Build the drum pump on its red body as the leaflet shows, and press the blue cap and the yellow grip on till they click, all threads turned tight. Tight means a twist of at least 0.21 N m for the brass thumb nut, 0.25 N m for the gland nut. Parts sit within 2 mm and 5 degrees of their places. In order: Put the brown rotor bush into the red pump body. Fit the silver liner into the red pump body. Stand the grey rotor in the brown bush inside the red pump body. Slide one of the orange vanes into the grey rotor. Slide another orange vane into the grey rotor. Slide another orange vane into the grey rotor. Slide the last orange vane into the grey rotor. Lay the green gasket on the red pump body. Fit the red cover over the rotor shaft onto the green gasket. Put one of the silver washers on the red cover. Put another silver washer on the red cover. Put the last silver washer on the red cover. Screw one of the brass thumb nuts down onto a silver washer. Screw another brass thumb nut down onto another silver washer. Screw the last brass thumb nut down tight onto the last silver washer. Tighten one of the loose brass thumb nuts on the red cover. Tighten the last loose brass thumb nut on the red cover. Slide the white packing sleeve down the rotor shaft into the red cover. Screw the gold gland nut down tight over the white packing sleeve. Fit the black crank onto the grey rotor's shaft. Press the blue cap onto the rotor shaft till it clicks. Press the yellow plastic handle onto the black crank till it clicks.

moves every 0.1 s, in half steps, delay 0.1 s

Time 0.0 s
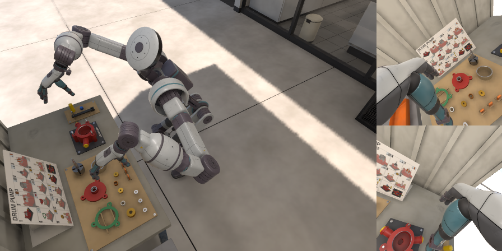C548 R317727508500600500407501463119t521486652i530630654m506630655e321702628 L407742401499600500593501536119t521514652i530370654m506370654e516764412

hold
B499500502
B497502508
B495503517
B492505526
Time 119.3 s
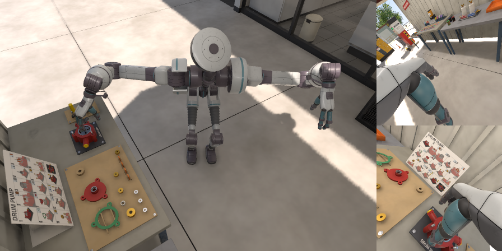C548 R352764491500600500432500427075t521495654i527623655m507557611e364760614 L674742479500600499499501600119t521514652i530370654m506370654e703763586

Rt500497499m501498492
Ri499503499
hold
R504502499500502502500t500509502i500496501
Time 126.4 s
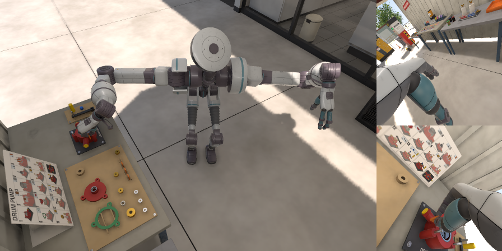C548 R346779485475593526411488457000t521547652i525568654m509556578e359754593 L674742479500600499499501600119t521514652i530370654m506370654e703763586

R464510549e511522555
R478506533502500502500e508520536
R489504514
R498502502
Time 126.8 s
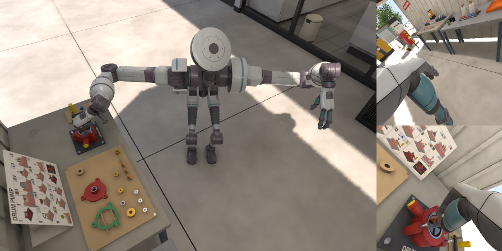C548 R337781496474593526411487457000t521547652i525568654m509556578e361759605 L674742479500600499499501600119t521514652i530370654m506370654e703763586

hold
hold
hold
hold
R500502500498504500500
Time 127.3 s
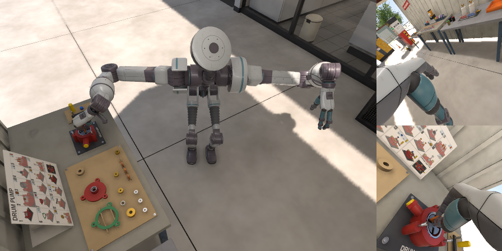C548 R336781496474593527411487457000t521547652i525568654m509556578e361759605 L674742479500600499499501600119t521514652i530370654m506370654e703763586

R500506498496510497500
R500508498e498488498
R500506498500504500500e498482502
R500504500e498486500
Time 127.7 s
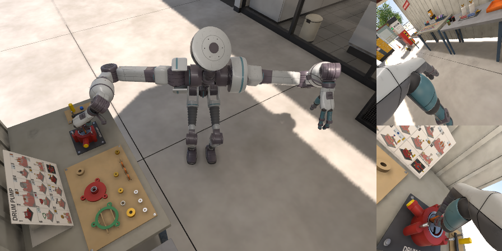C548 R337782496476593527409488461000t521547652i525568654m509556578e361758605 L674742479500600499499501600119t521514652i530370654m506370654e703763586

R500504500
R500504500t503512497
R500508500
R500510500
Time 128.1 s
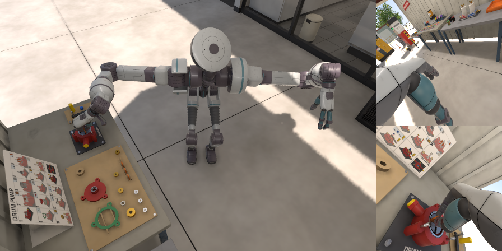C548 R337783496476593527409487462000t521547652i525568654m509556578e361756605 L674742479500600499499501600119t521514652i530370654m506370654e703763586

R500510500
R500510500
R500510500
R500510502
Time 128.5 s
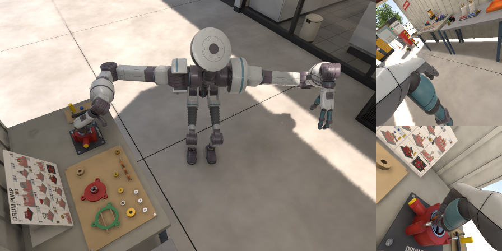C548 R337785496476593527409487462000t521547653i525568654m509556578e361756605 L674742479500600499499501600119t521514652i530370654m506370654e703763586

R500510502
R500506500
hold
hold
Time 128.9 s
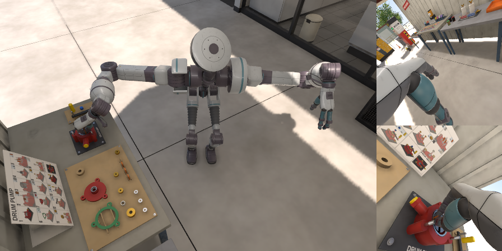C548 R337787496476593527409487462000t521547653i525568654m509556578e361756606 L674742479500600499499501600119t521514652i530370654m506370654e703763586

Rt503511496i502489496
R500500500498498500500t501505498i501495498
Rt500499500i500501500
R500500500500500500500
Rt500499500
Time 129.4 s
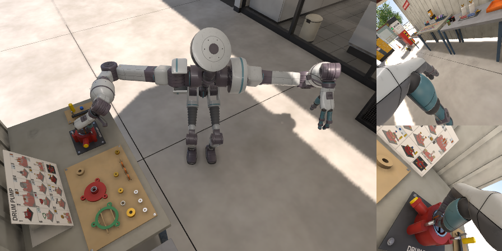C548 R336787496476593526409487461000t521547653i525569655m509556578e361756607 L674742479500600499499501600119t521514652i530370654m506370654e703763586

R500498500t500499500i500501500
R500488500t500498500
R500476500t500495500i499505500
R500466500t500496500i499504500
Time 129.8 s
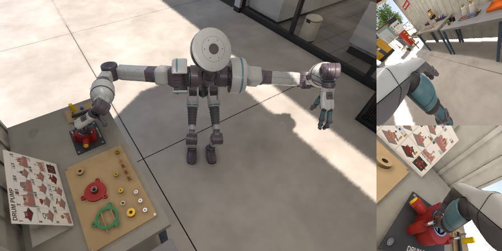C548 R336786496476593526409487461000t521545653i525571655m509556578e361756606 L674742479500600499499501600119t521514652i530370654m506370654e703763586

R500460500m500499505
R500452500i500502500m500500506
R500448500m500499506e497498481
R500456500i500501500m500499508e497500483
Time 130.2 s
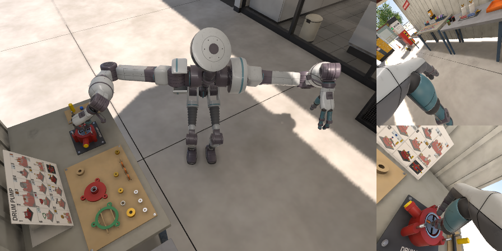C548 R337777496476593526409487461004t521541653i524575655m509555582e361755605 L674742479500600499499501600119t521514652i530370654m506370654e703763586

R500470502m500500505e499500492
R500486502m500501504e499500494
Rt501499500m500500503
Rm500500502
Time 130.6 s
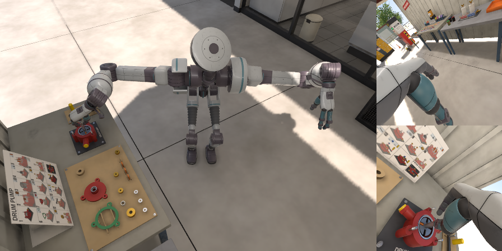C548 R337770496476593526409487461004t521541653i524576655m509555589e361755603 L674742479500600499499501600119t521514652i530370654m506370654e703763586

Rm500500502
Rm500500502
Rm500499502
hold
Re500484502
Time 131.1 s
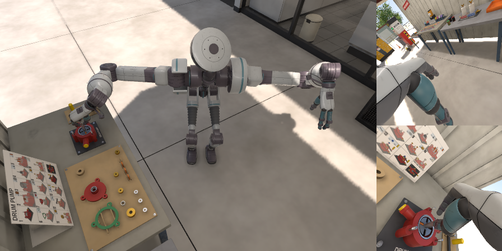C548 R337770496476593526409487461004t522540653i524576655m509555593e360755602 L674742479500600499499501600119t521514652i530370654m506370654e703763585

Re501476506 Le500502500
R500498500e501472506
Re501474506 Le500498500
Re501476504
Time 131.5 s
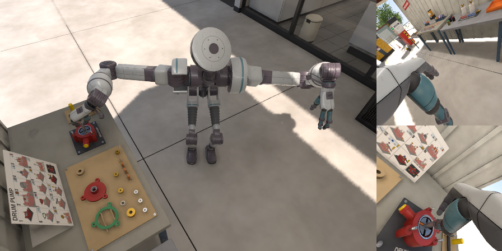C548 R337770496476593526409487461004t522540653i524576655m509554593e361752603 L674742479500600499499501600119t521514652i530370654m506370654e703763586

Re501478504
R498498500e503474509
Re503472509
Re503476507
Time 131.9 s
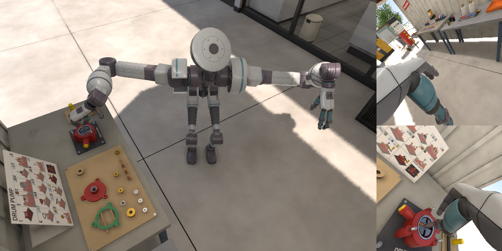C548 R336771496476593527409488461004t522540653i524576655m509554593e361746605 L674743479500600499499501600119t521514652i530370654m506370654e703763586

Re503472509
Re503474507
Re503472507
R500500500e503474505
